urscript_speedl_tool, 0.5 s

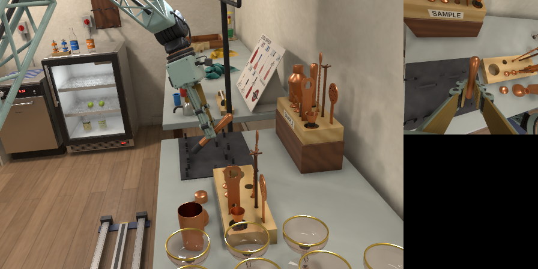R -13 483 1050, 29 93 -23, -23 -17 -96, 19. Camera 613, -4 43 90, 100 8 0

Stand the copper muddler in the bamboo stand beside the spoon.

speedl(in_tool([0.149, 0.200, 0.033, -0.07, 0.82, 0.36]), a=5)
rq_move(245)
